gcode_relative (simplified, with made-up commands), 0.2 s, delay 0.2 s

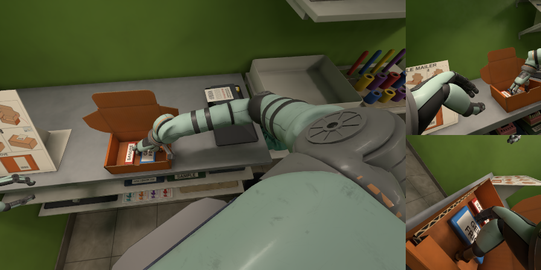R 443 -69 896, 18 -10 -98, 48 88 0, 70, tips 13 -2 104, 18 81 105, 3 81 105. L 427 244 1050, 0 -71 -71, -85 37 -38, 22, tips 13 -22 105, 18 -56 105, 4 -57 105. Base. Head -35 56. Camera 55 -40 1525, 45 -32 -83, -58 -81 1

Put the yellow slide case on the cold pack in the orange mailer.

T1 G91 G1 X0.5 Y-0.1 Z26.5 A0.0 B0.0 C0.0 S70.5
T2 G91 G1 X0.0 Y0.0 Z0.0 A0.0 B0.0 C0.0 S21.9
